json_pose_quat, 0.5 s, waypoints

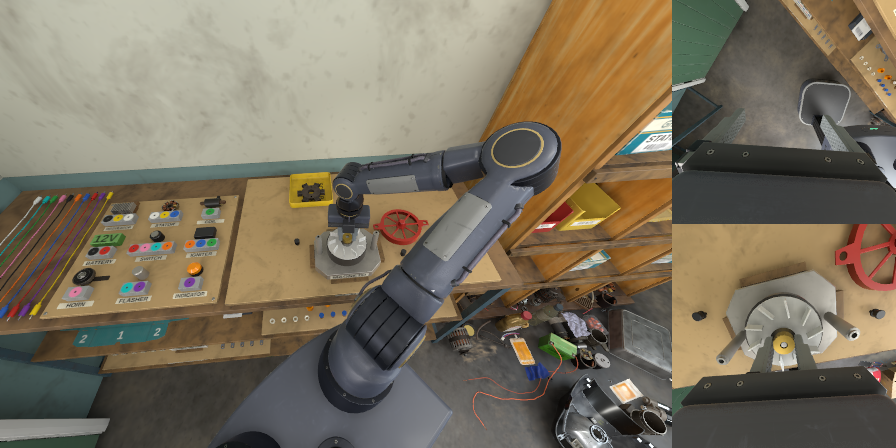R 319 -369 125, 0 0 -100, -71 -70 0, 29. L 326 440 327, 0 0 -100, 0 -100 0, 110. Base. Head -43 52. Camera 27 -52 739, 45 -42 -79, -68 -73 0
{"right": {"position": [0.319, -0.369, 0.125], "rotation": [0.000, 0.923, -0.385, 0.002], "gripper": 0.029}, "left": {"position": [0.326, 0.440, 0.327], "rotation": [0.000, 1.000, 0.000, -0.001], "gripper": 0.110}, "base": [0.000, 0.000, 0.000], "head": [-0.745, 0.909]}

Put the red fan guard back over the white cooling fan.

{"right": {"position": [0.320, -0.370, 0.137], "gripper": 0.039}}
